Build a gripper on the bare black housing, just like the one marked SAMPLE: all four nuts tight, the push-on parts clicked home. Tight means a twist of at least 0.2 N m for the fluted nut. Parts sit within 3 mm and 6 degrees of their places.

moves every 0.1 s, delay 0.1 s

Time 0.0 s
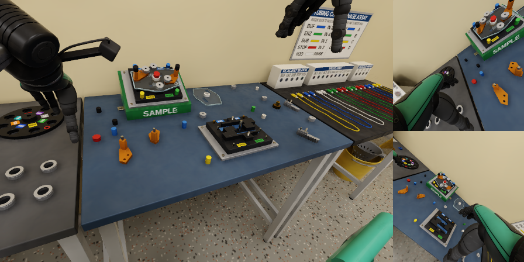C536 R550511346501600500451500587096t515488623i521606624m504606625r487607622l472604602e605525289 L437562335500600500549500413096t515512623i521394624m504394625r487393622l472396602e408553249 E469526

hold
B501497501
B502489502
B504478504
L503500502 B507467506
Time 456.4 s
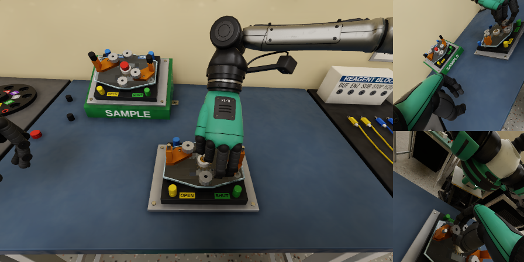C543 R514573304501600497488497401018t513530624i524565625m506563625r490540559l479540554e585511295 L425565294500600500458500409021t515472625i524435626m506436626r490460566l478461560e374555209 E484532

Rt505512497i499494499l500501498
Rt503509498i499496499m500496499
R501499499500498500500t500503499i500498499m500499499r500500501l500500501
R501500499500494500500t499500500i500501500m500501500
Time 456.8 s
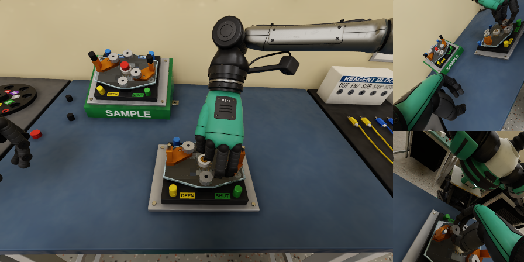C543 R514573304501600496488497401019t514529624i524565625m506563625r490541557l479541552e586511295 L425565294500600500458500409021t515472625i524435626m506436626r490460566l478461560e374555209 E484532

R500500499500478500500t499499500m500501500r500499501
R500500500500461500500t500499500i500502500m500502500e472496512
R499500500500448500500t500499500i500503500m500502500
R499499499500441500500t500498500m500503500e466493510
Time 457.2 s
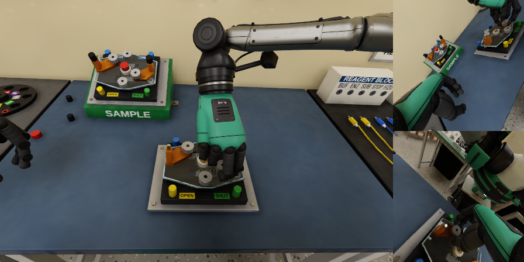C543 R514574304502600497525496403023t513527624i524567625m506565625r491540558l479540553e580511298 L425565294500600500458500409021t515472625i524435626m506436626r490460566l478461560e374555209 E484532

R500500499500438500500i500501500
R500499500500441500500t501498500m500503500r500500502l500500502e477488502
R499499500500461500500
Ri500501500r500501504
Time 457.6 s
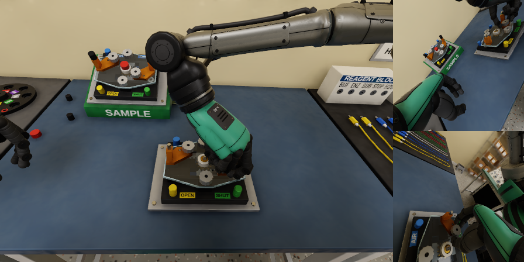C543 R514573304503600498588497453028t514525624i524568625m506568625r491540559l478540554e568508301 L425565294500600500458500409021t515472625i524435626m506436626r490460566l478461560e374554209 E484532

R500500499500497499500t501499500m501501500r500500504l500500502
Rr500500504
R500500500500500500500l500500502
Rt500503500i500498500m500497500r499500502l501499503
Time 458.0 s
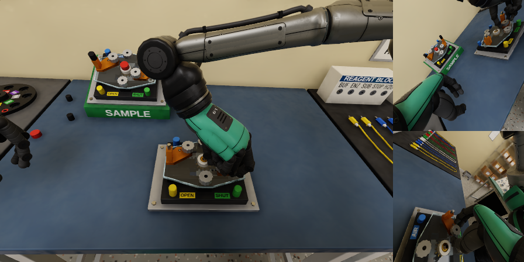C543 R514573304504600498591496458030t515524624i524569625m507570625r491540564l478540556e566506301 L425565294500600500458500409021t515472625i524435626m506436626r490460566l478461560e374554209 E484532

R500499500501501500500t500505500i500496500m500495500
R501499500500502500500r500500501
R500500500500505500500t500501500i500499500m500499500l500500501
R500500500500509500500t501508498i499497499m499496498r500500499l500500499
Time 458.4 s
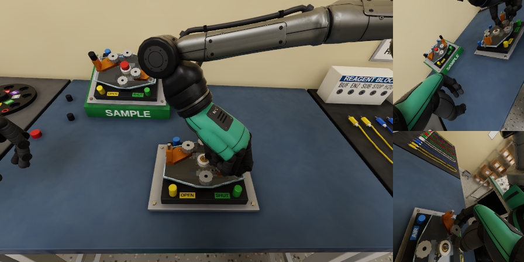C543 R514573304504600498590496457022t515528624i524566625m507565625r490540566l479539559e567506301 L425565294500600500458500409021t515472625i524435626m506436626r490460566l478461560e374554209 E484532

R500500500500521500500t502520493i498491497m499491496r500500497l500500498e504500499
R501500500500534500500t503528489i498487496m499487494
R501499500500548500500i498487496m500488495r500500497l501501497e520504496
R501499500500558500500t503526490i498486496m500487495r500500497e529503492
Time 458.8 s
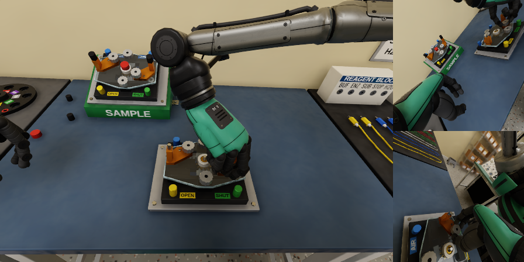C543 R514573304503600498569496428018t515531623i524565625m506564624r490540563l479539557e569507300 L425565294500600500458500409021t515472625i524435626m506436626r490460566l478461560e374554209 E484532

R501499500500562500500t503525490l501501498
R502499499500559500500t503523491i498487496m500488495r500500497l500500498e541505484
R501499499500539500500t502521493i499490497m500490496l500500498
Rt502518494i499491497m500492497r500501497l500500498
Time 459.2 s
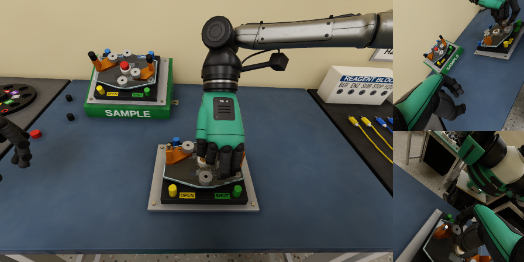C543 R514573304501600497494497400018t514531623i523565625m506564624r490540560l479540554e582509296 L425565294500600500458500409021t515472625i524435626m506436626r490460566l478461560e374554209 E484532

Rt502516495i499493498m499493498l500501498
R500499499500500501500t502514496i499494498m499494498r500501498
Rt502512497i499495499m500495498l500501499
Rt502511497m500495498r499501499l500501499
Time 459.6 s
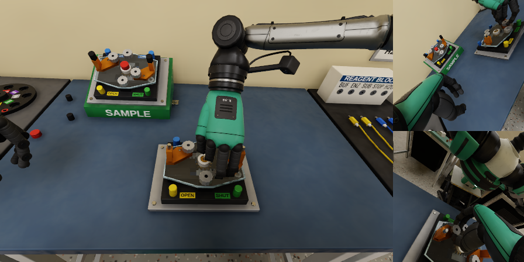C543 R514573304501600497488497401019t514530624i524565625m506564625r490541557l478541552e585509294 L425565294500600500458500409021t515472625i524435626m506436626r490460566l478461560e374554209 E484532

hold
Ri499495499r500501499
R500500500500499500500t501506499i499498499m500498499
R500500499500497500500t499500500i500500499m501500500r500499500
R500500499500487500500t500499500i500501500m500501500
